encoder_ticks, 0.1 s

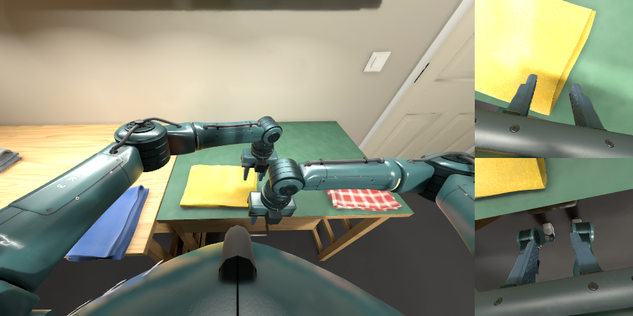R joints 71 36 -92 126 69 -82 88, 315 -73 850, 0 11 -99, 5 -99 -11, 46. L joints 80 -5 -97 62 82 -87 -109, 479 -57 849, 0 13 -99, 4 -99 -13, 46. Torso joints 386. Base. Head 0 45. Camera 110 0 1317, 71 0 -71, 0 -100 0
2854,2460,997,3479,2836,1120,3045,46,2963,1993,945,2759,2978,1054,810,46,386,0,0,2048,2049,2561

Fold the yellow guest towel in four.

2842,2455,996,3484,2817,1125,3084,46,2959,1971,942,2747,2971,1054,796,46,386,0,0,2048,2049,2560
